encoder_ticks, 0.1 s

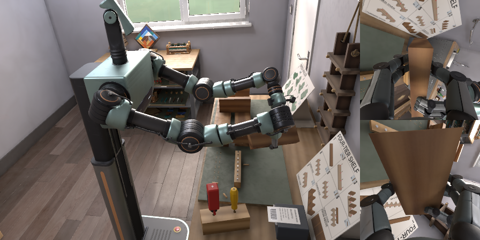R joints 60 -6 48 43 -105 -87, 655 -21 1107, -9 69 -72, -22 69 69, 93, tips 0 -56 146, 12 54 147, -12 54 147. L joints 58 -5 50 40 -88 121, 721 26 1112, 21 -70 -69, 26 -64 73, 26, tips 0 22 145, 12 -22 146, -12 -22 146. Torso joints 797. Base. Camera 546 -1037 1784, -22 83 -51, 98 19 -10
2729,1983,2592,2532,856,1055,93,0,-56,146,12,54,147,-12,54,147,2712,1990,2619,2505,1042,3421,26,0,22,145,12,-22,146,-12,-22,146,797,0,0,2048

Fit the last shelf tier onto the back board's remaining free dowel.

2727,1984,2596,2534,855,1057,80,0,-53,146,12,52,147,-12,52,147,2708,1991,2623,2508,1041,3420,11,0,-12,127,12,5,135,-12,6,135,797,0,0,2048
